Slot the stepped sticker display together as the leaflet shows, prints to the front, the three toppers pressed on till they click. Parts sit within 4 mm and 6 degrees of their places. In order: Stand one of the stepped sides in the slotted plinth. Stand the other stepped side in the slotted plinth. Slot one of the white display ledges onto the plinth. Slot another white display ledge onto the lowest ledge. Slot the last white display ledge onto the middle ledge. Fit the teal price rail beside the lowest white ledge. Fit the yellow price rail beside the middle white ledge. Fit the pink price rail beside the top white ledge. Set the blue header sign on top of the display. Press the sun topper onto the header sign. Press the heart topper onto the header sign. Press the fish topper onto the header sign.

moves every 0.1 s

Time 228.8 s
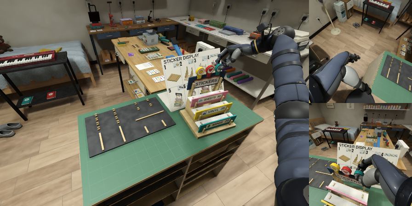C541 R578573402444581485468495595010t516535624i525561625m508560626r490543556l478541551e600572318 L393553280547578542588464469096t515512623i521394624m504394625r487393622l472396602e367550188 E480541

Rt500497500i501504500m500504500
Rt499493500i499506500m500506500r500500503l500500503
Ri499504500m499504500r500499504l500499503
Ri498501500r500498507l501498506
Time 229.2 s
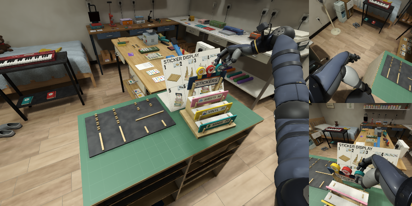C541 R578573402444581485468495595022t516529624i525566625m508565625r490542558l478541553e600572318 L393553280547578542588464469096t515512623i521394624m504394625r487393622l472396602e367550188 E480541

Rl500499503
Rm499500500r500500503l500500503
Rr500500502l500500502
Rr500500502
hold
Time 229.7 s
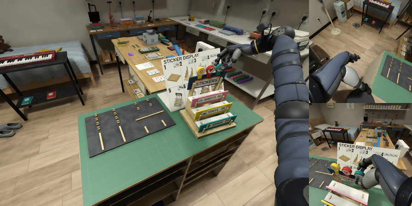C541 R578573402444581485468495595023t515527624i524566625m506566625r490541565l478540558e600572318 L393553280547578542588464469096t515512623i521394624m504394625r487393622l472396602e367550188 E480541

Rr500500501l501500501
R501499500r500499501
R506491501
R513482501t500495500i500506500m500506500l500499501
R521477491t500486500i500514500m500514500
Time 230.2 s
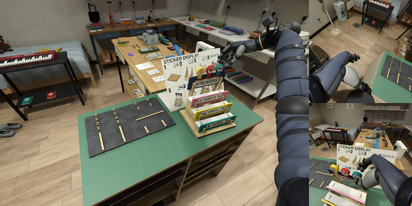C541 R582568402444581485468495594029t515525624i524569625m506569625r490540566l479539559e600568319 L393553280547578542588464469096t515512623i521394624m504394625r487393622l472396602e367550188 E480541

R526477478t500479500i500521500m500521500
R530482466t500482500i500518500m500518500
R530488460
R529494460
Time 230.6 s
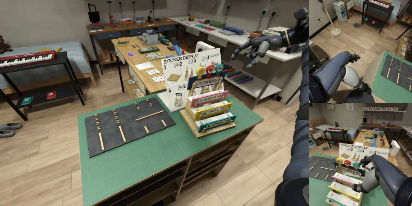C541 R594562387444582486468494595069t515505624i524589625m506589625r490540566l478539560e609568311 L393553280547578542588464469096t515512623i521394624m504394625r487393622l472396602e367550188 E480541

R526498464
R519500472499499500500
R513500481
R507500490
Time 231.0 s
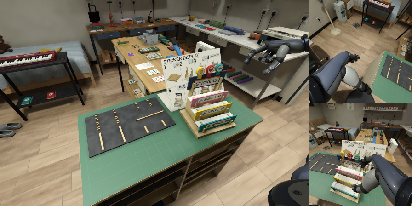C541 R602561376444581485468495594070t515504624i524589625m506589625r490540566l478539560e617569301 L393553280547577542588464468096t515512623i521394624m504394625r487393622l472396602e367550189 E480541

R504500495
hold
R501500499
hold
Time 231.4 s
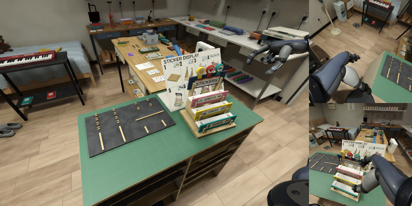C541 R603561375444581485467495594070t515504624i524589625m506589625r490540566l478539560e618569300 L393553280547578542588464469096t515512623i521394624m504394625r487393622l472396602e367550188 E480541

hold
hold
hold
hold
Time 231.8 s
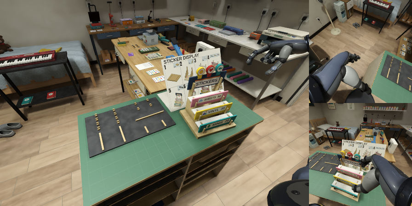C541 R603561375444581485467495594070t515504624i524589625m506589625r490540566l478539560e618569300 L393553280547578542588464469096t515512623i521394624m504394625r487393622l472396602e367550188 E480541

hold
hold
hold
hold
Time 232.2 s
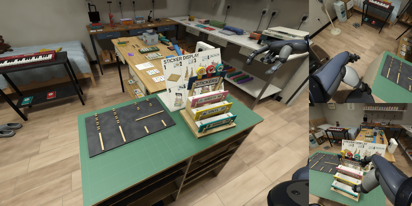C541 R603561375444581485467495594070t515504624i524589625m506589625r490540566l478539560e618569300 L393553280547578542588464469096t515512623i521394624m504394625r487393622l472396602e367550188 E480541

done
